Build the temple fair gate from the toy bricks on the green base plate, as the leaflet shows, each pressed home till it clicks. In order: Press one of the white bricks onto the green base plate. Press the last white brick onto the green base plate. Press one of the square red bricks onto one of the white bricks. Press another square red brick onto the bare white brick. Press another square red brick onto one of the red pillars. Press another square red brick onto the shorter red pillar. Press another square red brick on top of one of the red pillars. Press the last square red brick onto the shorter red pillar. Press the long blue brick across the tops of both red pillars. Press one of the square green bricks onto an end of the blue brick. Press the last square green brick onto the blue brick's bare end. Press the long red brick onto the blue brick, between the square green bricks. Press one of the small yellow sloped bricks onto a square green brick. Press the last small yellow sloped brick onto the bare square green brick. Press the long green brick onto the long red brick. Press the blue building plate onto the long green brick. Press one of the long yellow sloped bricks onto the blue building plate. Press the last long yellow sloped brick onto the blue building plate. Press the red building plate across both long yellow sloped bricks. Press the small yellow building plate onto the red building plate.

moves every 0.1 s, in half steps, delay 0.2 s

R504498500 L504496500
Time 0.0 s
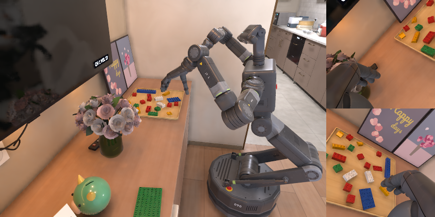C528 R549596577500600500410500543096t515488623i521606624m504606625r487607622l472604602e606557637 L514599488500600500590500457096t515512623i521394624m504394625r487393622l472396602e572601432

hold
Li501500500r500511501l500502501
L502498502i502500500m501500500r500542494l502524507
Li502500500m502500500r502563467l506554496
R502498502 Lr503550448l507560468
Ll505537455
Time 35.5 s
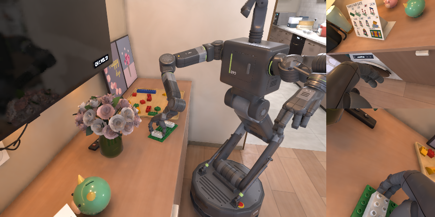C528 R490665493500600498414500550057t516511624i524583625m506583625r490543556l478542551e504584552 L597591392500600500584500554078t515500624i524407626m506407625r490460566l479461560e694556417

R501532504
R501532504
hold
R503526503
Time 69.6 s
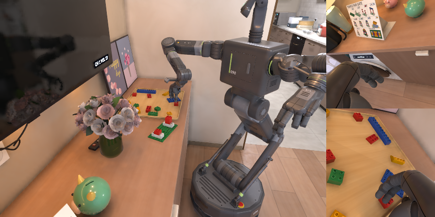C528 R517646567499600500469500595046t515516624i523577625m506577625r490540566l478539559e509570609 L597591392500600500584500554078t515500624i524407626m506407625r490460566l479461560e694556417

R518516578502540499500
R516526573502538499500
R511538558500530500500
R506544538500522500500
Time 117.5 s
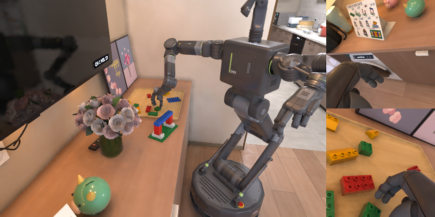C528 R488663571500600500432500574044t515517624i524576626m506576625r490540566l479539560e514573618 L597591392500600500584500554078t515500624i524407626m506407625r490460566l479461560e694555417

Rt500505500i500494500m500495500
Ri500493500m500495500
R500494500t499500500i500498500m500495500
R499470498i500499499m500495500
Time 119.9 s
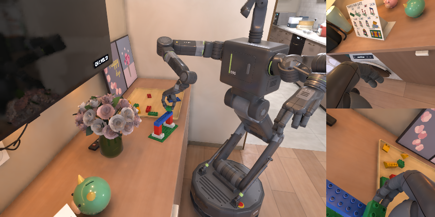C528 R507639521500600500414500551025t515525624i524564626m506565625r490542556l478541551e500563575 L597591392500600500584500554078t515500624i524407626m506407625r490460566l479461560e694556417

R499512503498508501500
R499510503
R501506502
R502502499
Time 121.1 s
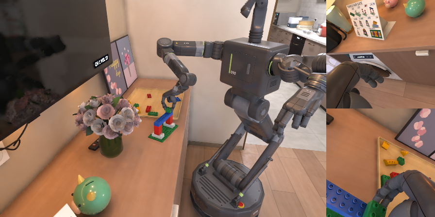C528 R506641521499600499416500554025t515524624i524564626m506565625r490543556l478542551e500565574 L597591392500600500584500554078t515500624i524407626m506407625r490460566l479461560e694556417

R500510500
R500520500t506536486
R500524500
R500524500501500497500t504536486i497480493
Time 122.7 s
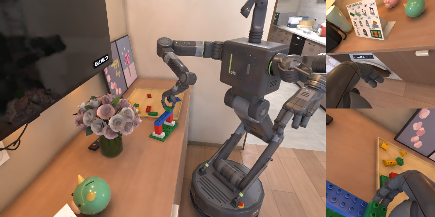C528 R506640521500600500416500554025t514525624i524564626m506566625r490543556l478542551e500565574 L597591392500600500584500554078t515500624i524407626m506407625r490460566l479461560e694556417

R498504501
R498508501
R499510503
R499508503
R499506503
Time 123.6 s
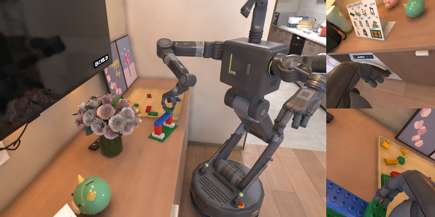C528 R506642521500600500416500554025t514525624i524564626m506566625r490543556l478542551e500566574 L597591392500600500584500554078t515500624i524407626m506407625r490460566l479461560e694556417

Rt502519495i498490497m500491497
Rt501500500i500499500m500499500
R498500501t500499500i500501500m500501500
Rt500499500i500502500m500502500
Rt500499500i500502500m500502500
Rt500499500i500503500m500503500
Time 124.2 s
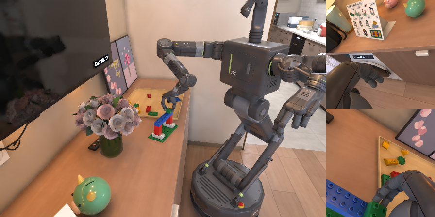C528 R506642520500600500416500554030t514522625i524566626m507567625r490543556l478542551e500566573 L597591392500600500584500554078t515500624i524407626m506407625r490460566l479461560e694556417

Rt501494500i500509500m500508500r500499504l501498502
Ri500510500m500509500l500499503
Ri500507499m500506500r500498507l501498506
Rt501499500
Rr500501503l500500503
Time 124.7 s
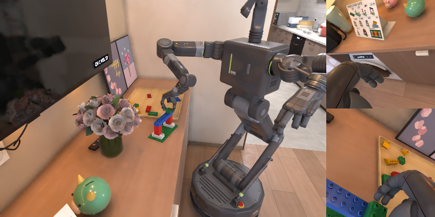C528 R506642520500600500416500554042t514517625i524574626m507575625r490542559l478540553e500566573 L597591392500600500584500554078t515500624i524407626m506407625r490460566l479461560e694556417

Rt500501500r500500502l500500502
Rr500500502
Rr500499502
R499498503l500500501
R499496503
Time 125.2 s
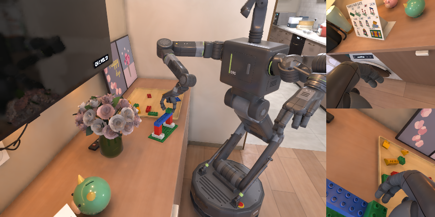C528 R506642520500600500416500554045t515517625i524577625m507577625r490541565l479539559e500566573 L597591392500600500584500554078t515500624i524407626m506407625r490460566l479461560e694556417

R497482505
R491458509e502470518
R473444528500496500500e507442540
R453448554500494500500e511442577
R434464575500492500500e519462607
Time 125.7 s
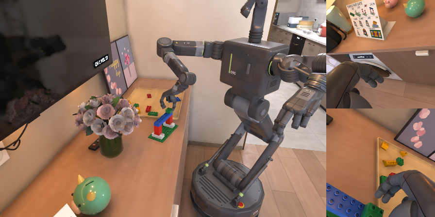C528 R506638521500600500416500554045t515517625i524577625m507577625r490541566l478539559e500563575 L597591392500600500584500554078t515500624i524407626m506407625r490460566l479461560e694555417

R424482587500490500500e525500625
R418498589500490500500
R418510589500490500500
R419522586500490500500
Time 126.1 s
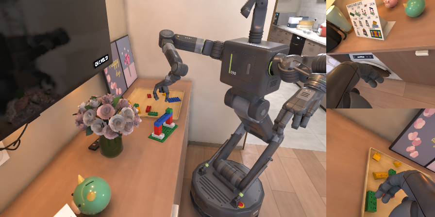C528 R494631534500600500413500549045t515517625i524577625m507577625r490541566l478539559e504556594 L597591392500600500584500554078t515500624i524407626m506407625r490460566l479461560e694556417

R420528584500490500500
R422534583501490502500
R424536582501490502500
R424538582500490500500
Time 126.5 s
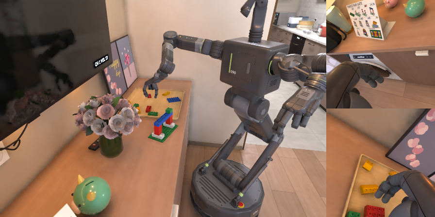C528 R477634552501600500410501543045t515517625i524577625m507577625r490541566l478539559e512561615 L597591392500600500584500554078t515500624i524407626m506407625r490460566l479461560e694555417

R422538583500490500500
R424542580501490502500
R428548575499490503500
R441554562498492501500
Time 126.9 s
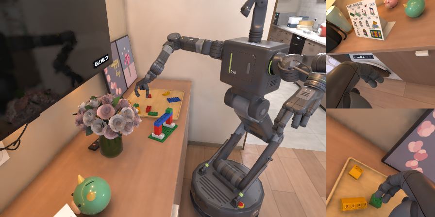C528 R462642569501600500407501536045t515517625i524577625m507577625r490541566l478539559e519565625 L597591392500600500584500554078t515500624i524407626m506407625r490460566l479461560e694555417

R459558541500494500500
R479546520501496502500
R493524504
hold
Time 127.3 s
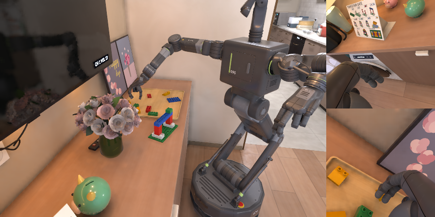C528 R450653582501600500405501531045t515517625i524577625m507577625r490541566l478539559e520568627 L597591392500600500584500554078t515500624i524407626m506407625r490460566l479461560e694555417

hold
hold
hold
hold
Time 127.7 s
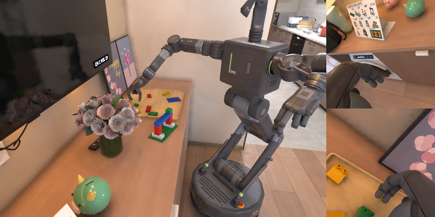C528 R449656583500600500405500530045t515517625i524577625m507577625r490541566l478539559e520569626 L597591392500600500584500554078t515500624i524407626m506407625r490460566l479461560e694555417

R499500496
hold
hold
hold
R502512499
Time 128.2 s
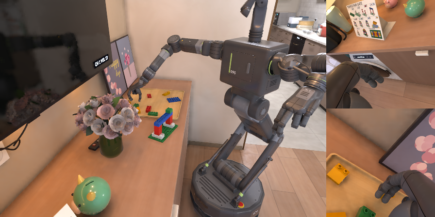C528 R449656582500600500405500530045t515517625i524577625m507577625r490541566l478539559e519569626 L597591392500600500584500554078t515500624i524407626m506407625r490460566l479461560e694555417

R502528499
R502538499
R501538497t500504500i500497500m500497500
R499530498t500506500i500495500m500495500
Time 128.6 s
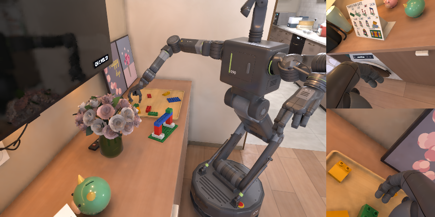C528 R449660582500600500405500530045t515517625i524577625m507577625r490541566l478539559e519569625 L597591392500600500584500554078t515500624i524407626m506407625r490460566l479461560e694555417

R499522498m500495500
R500512500t500505500i500495500m500495500
Rt500505500i500496500m500495500
Rt500505500i500496500m500495500
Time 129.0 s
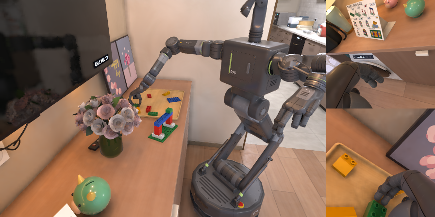C528 R449666582500600500405500530035t515522625i524572625m507572625r490541566l478539559e517571622 L597591392500600500584500554078t515500624i524407626m506407625r490460566l479461560e694555417

R500494500t500502500i500495500m500495500
R501472497t500503499i499500500m500499499
R504444492t501516495i499495498m499494497r500500499l501500499
R511420475500502500500t503530490i498489497m499488495r500500497l501500497
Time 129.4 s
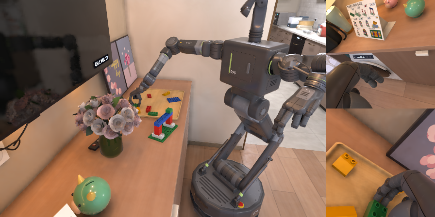C528 R449665582500600500405500530029t515524625i524568625m507568626r490541566l478539559e517572622 L597591392500600500584500554078t515500624i524407626m506407625r490460566l479461560e694555417

R519412456500504500500t504535486i498483495m499483493
R530422431499506498500m499482493r500500497l500500497
R538440413499506498500i498482495r500500497l500500498
R544456403502506499500l500500498
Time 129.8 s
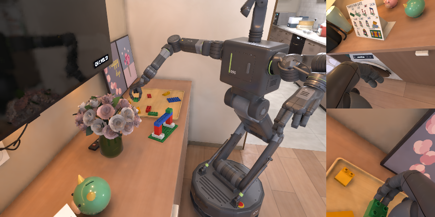C528 R452650576499600500405499532025t515528624i523569625m506568625r490540563l479539557e519568626 L597591392500600500584500554078t515500624i524407626m506407625r490460566l479461560e694555417

R546462398502506499500r500500497l501501498
R546464398499508498500e459482436
R545464401499508498500t503533486r500501497l500501498e459476429
R544464399500506500500
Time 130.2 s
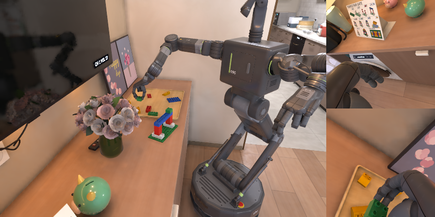C528 R461640557500600500407500536025t515528624i523568625m505568625r491540560l479540554e514566618 L597591392500600500584500554078t515500624i524407626m506407625r490460566l479461560e694555417

R545466403502506499500
R546464398500506500500r499501498l500501498
R547470400499506498500
R546476398499506498500
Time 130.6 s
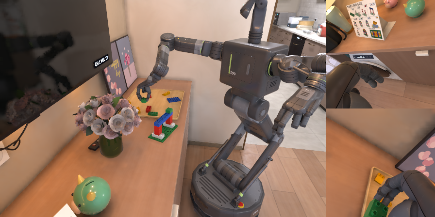C528 R471633536499600500409499541025t515528624i523568625m505568625r491541557l479541552e506562603 L597591392500600500584500554078t515500624i524407626m506407625r490460566l479461560e694556417

R546482398500506500500
R547490396500506500500
R548500397500506500500
R545514401499506498500
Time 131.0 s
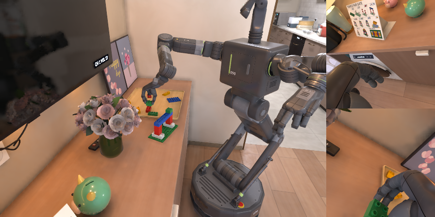C528 R480629515499600500411499545025t515528624i523568625m505568625r490542556l478542551e501560582 L597591392500600500584500554078t515500624i524407626m506407625r490460566l479461560e694556417

R542530410499506498500t502533487i498482494r500501500
R529544435
R516548465498502501500
R505532490498502501500
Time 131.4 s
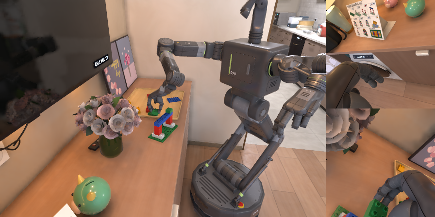C528 R489633495500600500413500549025t515528624i523568625m505568625r490542556l478542551e501562560 L597591392500600500584500554078t515500624i524407626m506407625r490460566l479461560e694556417

R502512499
hold
hold
hold
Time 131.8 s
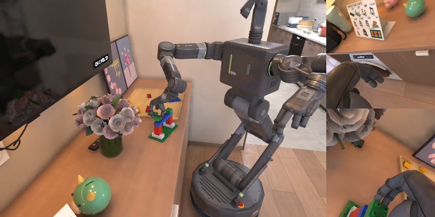C528 R490639492500600500413500550025t514527624i523568625m505568625r490543556l478542551e502567554 L596591392500600500584500554078t515500624i524407626m506407625r490460566l479461560e694556417

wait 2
R498498507
hold
R499498504
hold
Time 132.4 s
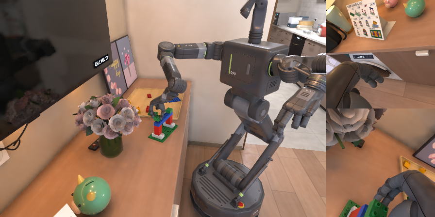C528 R490639492500600500413500550025t514527624i523568625m505568625r490543556l478542551e502567554 L597591392500600500584500554078t515500624i524407626m506407625r490460566l479461560e694556417

hold
R501506497499500504500
R503512495498500507500
R503514497
R502508499
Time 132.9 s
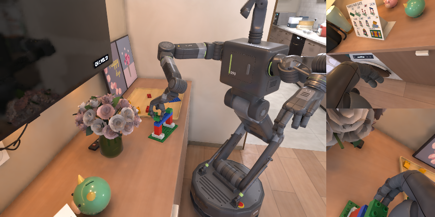C528 R491639492498600500413499550025t514527624i523568625m505568625r490543556l478542551e502567554 L597591392500600500584500554078t515500624i524407626m506407625r490460566l479461560e694556417

R503502501
R503500501
R500500500
R496500499
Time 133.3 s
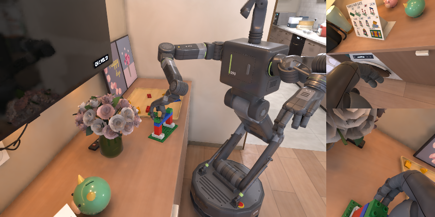C528 R491641492497600499413498550025t514528624i523568625m505568625r490543556l478542551e503568553 L597591392500600500584500554078t515500624i524407626m506407625r490460566l479461560e694556417

R495500504
hold
R500500506
R504500505
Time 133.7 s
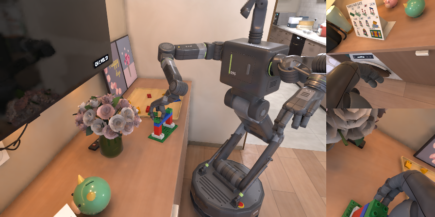C528 R490641492497600499413498550025t514527624i523568625m505568625r490543556l478542551e503568553 L597591392500600500584500554078t515500624i524407626m506407625r490460566l479461560e694556417

R503502503
R500504500
R500512500
R500520500
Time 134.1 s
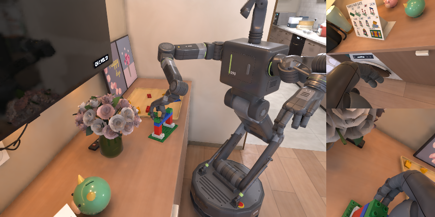C528 R491641492497600499413498550025t514528624i523568625m505568625r490543556l478542551e502568553 L597591392500600500584500554078t515500624i524407626m506407625r490460566l479461560e694556417

R500522500
hold
hold
hold
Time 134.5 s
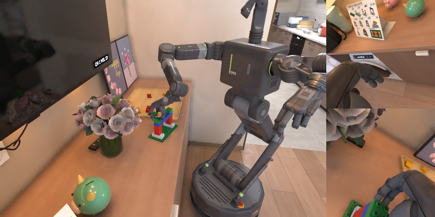C528 R491642492496600499413497550025t513528624i523568625m505568625r490543556l478542551e503569553 L597591392499600500584500554078t515500624i524407626m506407625r490460566l479461560e694556417

R501508502t502517495i499491498m500491497
R499500503t501500500i500499500m500499500
Rt500499500i500501500m500501500
Rt500499500i500502500m500501500
R501498502t500499500i500502500m500502500
R501490502t500498500i500503500m500503500
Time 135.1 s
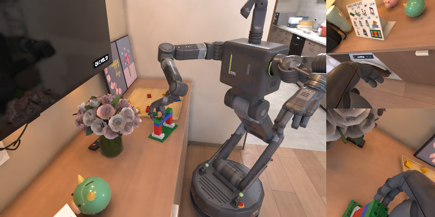C528 R491642492497600499413498550029t513525624i523569625m505569625r490543556l478542551e503569553 L597591392500600500584500554078t515500624i524407626m506407625r490460566l479461560e694556417

R499470509500498500500t501490500i500508500m500509500r500500503l500499503
R494452521500496500500t501492500m500507500r500499504
R487444551500492500500i500503500m501503500r500498507l501498506
R480452580500488500500t501499500
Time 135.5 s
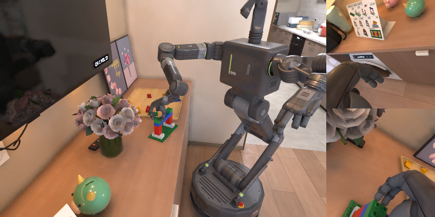C528 R491640492497600499413498549037t514522624i523573625m505574625r490543557l478541551e502568554 L597591392500600500584500554078t515500624i524407626m506407625r490460566l479461560e694556417

R475468603499486498500r500501503l500500503e494470614
R472484613501484497500r500500502l500500502e501478624
R471496615501484497500r500500502l500500502e511484627
R473502615502484499500r500499502e520496628
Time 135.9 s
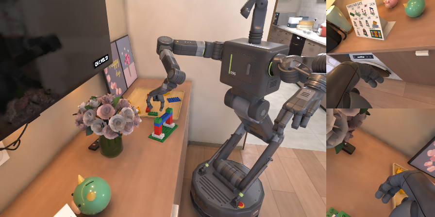C528 R487631506497600499410498543045t515516624i523577625m506577625r490541563l479540557e501561571 L597591392500600500584500554078t515500624i524407626m506407625r490460566l479461560e694556417

R474508612500484500500
R474520612501484497500
R473530608501484497500
R474538606500484500500
